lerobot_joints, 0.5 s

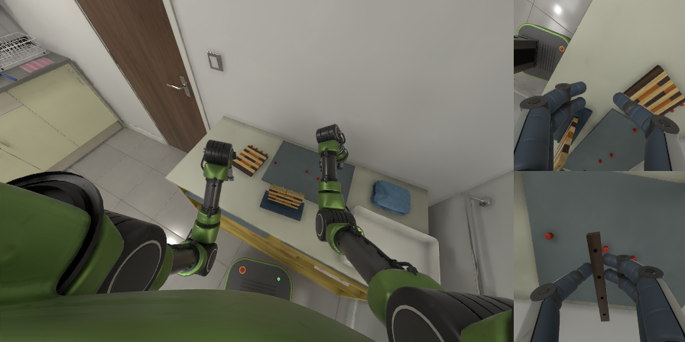R joints -6 30 77 -42 -108 -95, 637 -231 120, 1 0 -100, 3 100 0, 12, tips 0 -16 146, 12 12 147, -12 13 147. L joints -3 2 131 -11 -94 -167, 480 221 191, 0 0 -100, 97 26 0, 35, tips 0 27 145, 12 -25 146, -12 -25 147. Torso joints 712. Base. Camera 103 15 835, 53 11 -84, 21 -98 0
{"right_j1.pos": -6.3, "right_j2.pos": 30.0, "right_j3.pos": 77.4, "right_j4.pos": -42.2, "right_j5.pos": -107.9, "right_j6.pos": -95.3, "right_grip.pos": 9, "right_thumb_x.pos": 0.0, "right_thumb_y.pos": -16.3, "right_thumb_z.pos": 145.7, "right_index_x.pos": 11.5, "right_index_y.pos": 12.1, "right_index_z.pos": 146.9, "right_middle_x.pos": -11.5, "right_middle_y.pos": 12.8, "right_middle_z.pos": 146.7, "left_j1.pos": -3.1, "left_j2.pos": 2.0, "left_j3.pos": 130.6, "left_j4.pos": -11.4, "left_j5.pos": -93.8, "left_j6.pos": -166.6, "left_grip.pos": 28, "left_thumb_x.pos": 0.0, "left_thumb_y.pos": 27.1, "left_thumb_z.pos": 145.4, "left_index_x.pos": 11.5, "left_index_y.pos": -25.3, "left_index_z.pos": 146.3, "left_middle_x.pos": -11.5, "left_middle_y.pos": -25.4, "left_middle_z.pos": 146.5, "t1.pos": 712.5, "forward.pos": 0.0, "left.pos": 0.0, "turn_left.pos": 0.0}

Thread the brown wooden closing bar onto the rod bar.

{"right_j1.pos": -17.3, "right_j2.pos": 16.7, "right_j3.pos": 111.5, "right_j4.pos": -37.5, "right_j5.pos": -105.2, "right_j6.pos": -132.8, "right_grip.pos": 0, "right_thumb_x.pos": 0.0, "right_thumb_y.pos": -11.5, "right_thumb_z.pos": 144.2, "right_index_x.pos": 11.5, "right_index_y.pos": 8.2, "right_index_z.pos": 145.4, "right_middle_x.pos": -11.5, "right_middle_y.pos": 8.9, "right_middle_z.pos": 145.5, "left_j1.pos": -3.1, "left_j2.pos": 2.0, "left_j3.pos": 130.5, "left_j4.pos": -11.4, "left_j5.pos": -93.7, "left_j6.pos": -166.6, "left_grip.pos": 28, "left_thumb_x.pos": 0.0, "left_thumb_y.pos": 27.4, "left_thumb_z.pos": 145.1, "left_index_x.pos": 11.5, "left_index_y.pos": -25.7, "left_index_z.pos": 146.2, "left_middle_x.pos": -11.5, "left_middle_y.pos": -25.8, "left_middle_z.pos": 146.3, "t1.pos": 712.5, "forward.pos": -0.1, "left.pos": 0.0, "turn_left.pos": 0.0}
